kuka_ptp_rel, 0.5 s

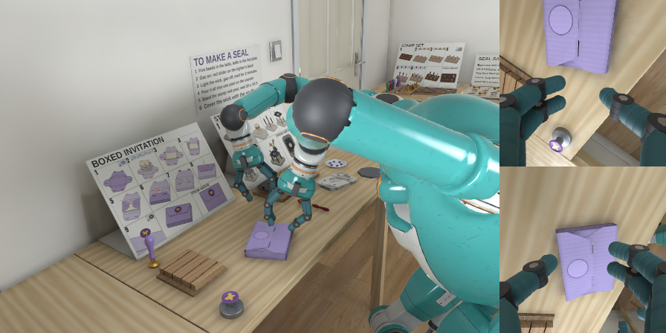R joints 116 72 -81 104 114 -89 -107, 459 -189 119, -24 9 -97, -93 27 26, 51, tips 0 -35 146, 12 34 146, -12 33 146. L joints 144 41 -101 124 84 -64 99, 414 -31 114, 33 -10 -94, -90 26 -35, 34, tips 0 26 146, 12 -25 146, -12 -25 146. Torso joints 368. Base. Camera 503 808 607, -2 -93 -37, -100 5 -7

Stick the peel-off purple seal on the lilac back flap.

R: PTP_REL {A1 2.72, A2 20.24, A3 1.24, A4 15.15, A5 -0.92, A6 -1.08, A7 -3.44}
R: GRIP(51.6)
L: PTP_REL {A1 -2.75, A2 11.51, A3 -1.92, A4 -5.68, A5 9.99, A6 0.10, A7 -21.91}
L: GRIP(34.5)
